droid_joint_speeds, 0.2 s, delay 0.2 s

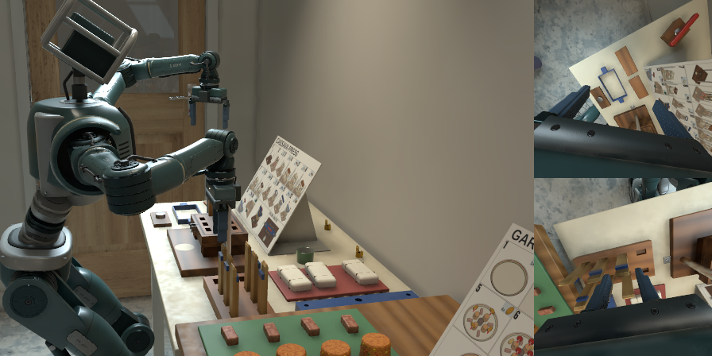R joints 101 82 -92 130 -83 96 -131, 324 -323 176, 0 0 -100, 1 100 0, 42. L joints 140 61 -126 92 -68 99 -104, 440 383 306, 0 0 -100, 77 -63 0, 110. Torso joints 305. Base. Camera 39 -1617 658, 28 92 -26, 96 -28 3

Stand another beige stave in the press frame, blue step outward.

[-0.18, 0.00, -0.10, 0.00, -0.19, -0.19, -0.01, 0.61, 0.00, 0.00, 0.00, 0.00, 0.00, 0.00, 0.00, 0.00, 0.000, 0.000, 0.000, 0.00]
